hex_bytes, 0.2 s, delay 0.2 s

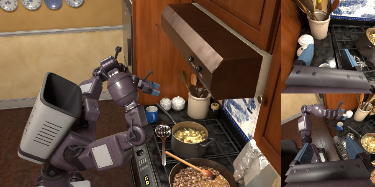R -129 678 1390, 12 61 79, 99 -1 -15, 94. L 103 985 1738, 91 41 -1, -3 4 -100, 78. Camera 2139, 0 50 86, 100 1 0

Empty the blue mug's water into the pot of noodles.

80080080080080080000065A7F17656557988B3000
